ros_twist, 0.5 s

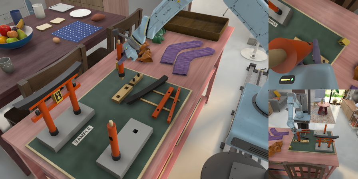R 714 123 161, 52 48 -71, 68 -73 0, 24. Base. Camera 232 748 660, 41 -63 -66, -85 -52 -3

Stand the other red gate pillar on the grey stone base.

twist: {linear: {x: -0.101, y: 0.118, z: 0.015}, angular: {x: -0.01, y: -0.01, z: 0.69}}
gripper: {position: 0.000}
cmd_vel: {linear: {x: 0.000, y: 0.000}, angular: {z: 0.000}}
